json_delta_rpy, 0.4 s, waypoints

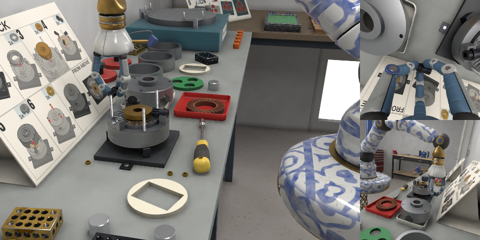R 628 -112 84, 1 0 -100, 13 99 0, 14, tips 0 -12 146, 14 8 147, -15 8 146. Base. Camera 264 733 426, 21 -88 -42, -97 -24 0

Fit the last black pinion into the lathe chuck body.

{"arm": {"position": {"x": -8.5, "y": 22.9, "z": 47.7}, "rotation": {"roll": 0.3, "pitch": 0.5, "yaw": -46.7}, "grip": 0.00, "thumb": {"thumb_x": 0.0, "thumb_y": 8.7, "thumb_z": -4.2}, "index": {"index_x": -15.1, "index_y": -8.2, "index_z": -8.5}, "middle": {"middle_x": 14.7, "middle_y": -7.9, "middle_z": -7.6}}, "base": {"forward": 0.0, "left": 0.1, "turn_left": 0.0}}
